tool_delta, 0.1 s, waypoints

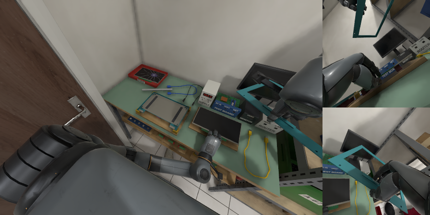R 375 288 195, 16 99 6, 92 -17 36, 27, tips 17 26 123, 26 69 125, 6 70 124, -14 43 57. L 299 569 254, 43 51 74, -26 86 -44, 3, tips 17 -37 123, 24 -56 124, 6 -57 125, -13 -40 66. Base. Camera 605, 0 78 62, 100 0 0

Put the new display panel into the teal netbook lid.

R501500501500500500484t502517496i499489497m500489496r500499501 L500500500500500500498t506462479i498520491m500520489r500500497 B500500500
